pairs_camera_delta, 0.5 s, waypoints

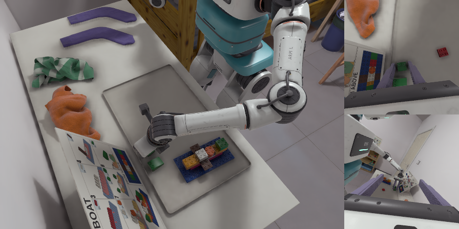R -135 -505 865, 28 82 -49, -88 2 -47, 128. L -84 116 876, -25 32 92, 74 -55 39, 46. Base. Camera 814, 0 -57 -82

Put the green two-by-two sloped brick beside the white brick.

R: position x=+0 y=+0 z=+0 | L: position x=+0 y=+4 z=+5 rotation rx=-0.1 ry=-0.1 rz=+0.0 grip=-40
